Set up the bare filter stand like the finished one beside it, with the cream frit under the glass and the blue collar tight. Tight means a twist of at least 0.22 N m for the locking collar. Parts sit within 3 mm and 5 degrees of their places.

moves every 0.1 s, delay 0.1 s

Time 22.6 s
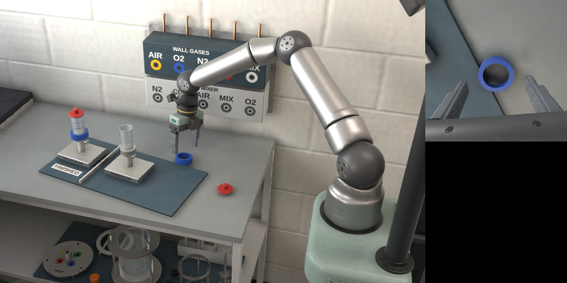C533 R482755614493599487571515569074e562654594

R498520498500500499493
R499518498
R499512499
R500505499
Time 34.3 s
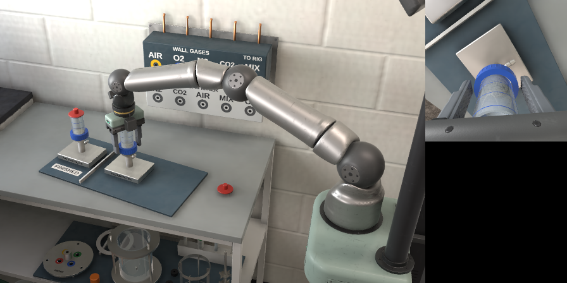C533 R439740598500600500581500559067e524669571

hold
hold
hold
R500500500500504500500
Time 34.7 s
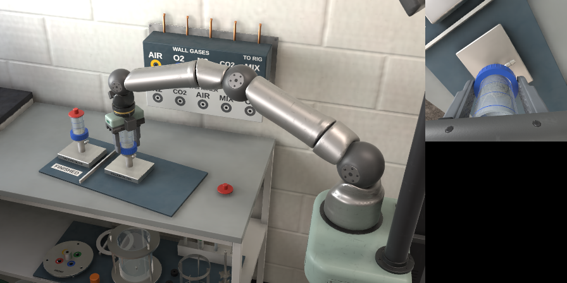C533 R439740598500600500582500558057e524669571

R500500500500523500500
R500500500500544500500
R500500500500553500500
R500500500500554500500
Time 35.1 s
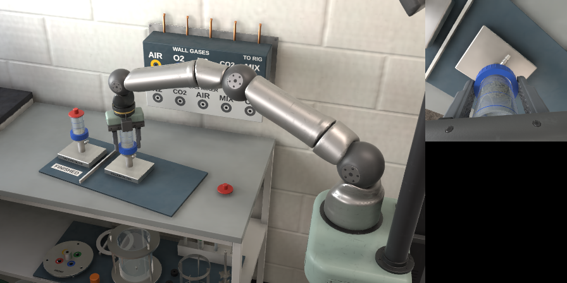C533 R439740598500600500600500507057e523667569

R500500500500555500500
R500500500500554500500
R500500500500554500500
R500500500500555500500
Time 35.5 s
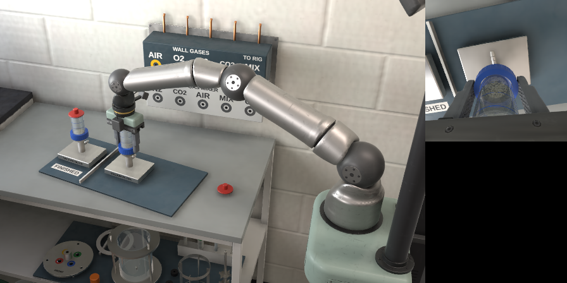C533 R439740598500600500572500431057e522666566

R500500500500555500500
R500500500500554500500e498499496
R500500500500554500500
R500500500500554500500
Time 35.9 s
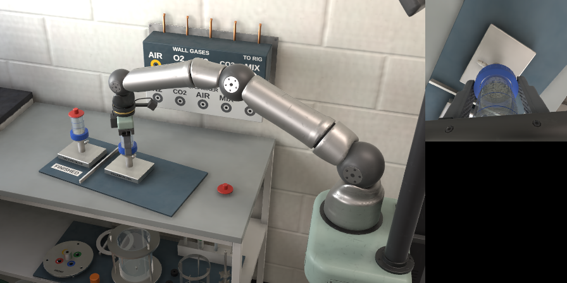C533 R439740597500600500496500400057e521665564

R500500500500554500500
R500500500500554500500
R500500500500555500500
R500500500500555500500
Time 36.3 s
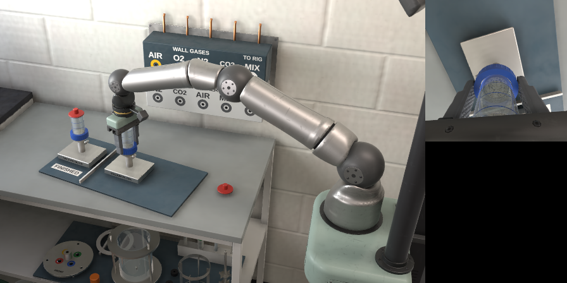C533 R439740597500600500417500444057e520664561

R500500500500554500500
R500500500500554500500
R500500500500555500500
R500500500500554500500
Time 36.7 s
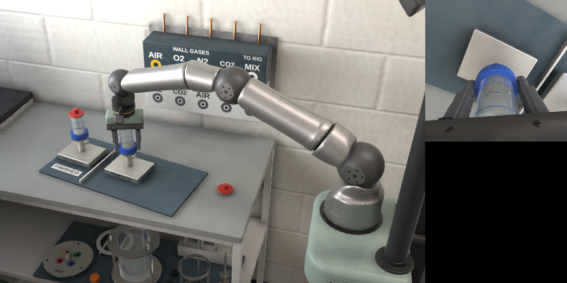C533 R439740597500600500401500514057e518664558

R500500500500554500500
R500500500500554500500
R500500500500550500500e499501498
R500500500500543500510
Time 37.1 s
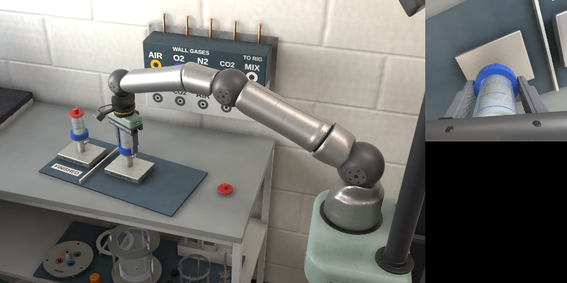C533 R439740597500600500448500585057e517664556

R500500500500525500500
R500500500500508500500
hold
hold
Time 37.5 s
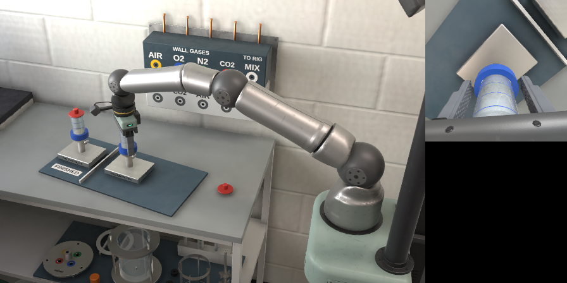C533 R439740597500600500461500592067e517665555

hold
R500500500500477500500
R500500500500454500500
R500500500500447500500
R501500500500447500500
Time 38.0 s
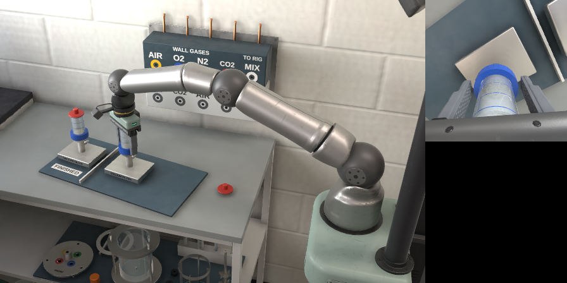C533 R439740597500600500418500558067e518664557

R500500500500447500500
R500499500500447500500
R500500501500447500500
R500500500500447500500
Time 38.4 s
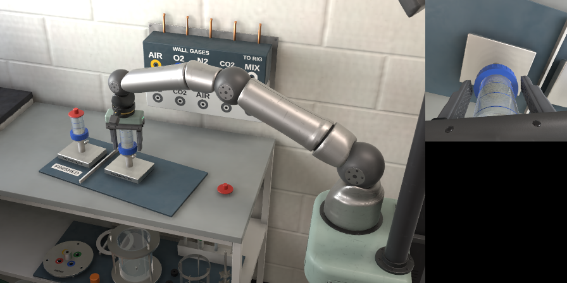C533 R439740597500600500400500490067e519664559

R500500500500446500500
R500500500500446500500
R500500500500447500500
R500500500500447500500
